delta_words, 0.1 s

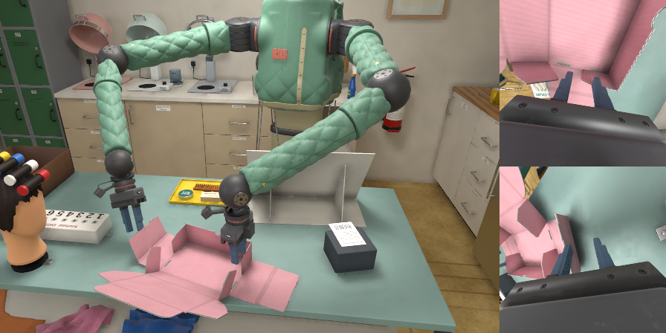R -368 686 932, 22 88 -42, -84 39 37, 40. L -35 679 794, 1 100 1, 40 -1 91, 37. Base. Camera 1638, 0 45 89, 100 0 0

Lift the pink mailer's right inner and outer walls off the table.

R right 19 up 13 near 9 tipnear 6 cw 1 tipright 11 open 15 L down 10 away 1 tipnear 1 tipleft 1 close 1 B500500500
